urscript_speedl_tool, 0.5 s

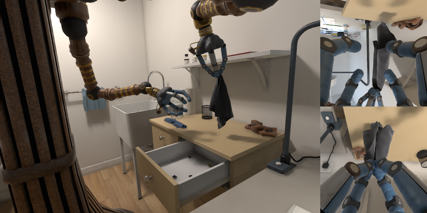R 274 -2 801, 29 95 13, 24 -20 95, 0, tips 0 -8 181, 10 1 181, 0 12 181, -13 -2 180. L 124 172 895, 79 39 -48, 14 65 75, 72, tips 0 46 179, 46 0 178, 0 -46 178, -46 0 178. Base. Camera 494, -1 18 98, 100 7 0

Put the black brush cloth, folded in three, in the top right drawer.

speedl(in_tool([0.000, 0.001, 0.000, 0.03, 0.04, 0.59]), a=5) # right
rq_move(255) # right
set_thumb([0.000, 0.000, 0.000]) # right
set_index([0.000, 0.000, 0.000]) # right
set_middle([0.000, 0.000, 0.000]) # right
set_ring([0.000, 0.000, 0.000]) # right
speedl(in_tool([0.005, -0.005, 0.000, -0.01, -0.04, -0.04]), a=5) # left
rq_move(161) # left
set_thumb([0.000, 0.000, 0.000]) # left
set_index([0.000, 0.000, 0.000]) # left
set_middle([0.000, 0.000, 0.000]) # left
set_ring([0.000, 0.000, 0.000]) # left
set_base([0.000, 0.000, 0.000])
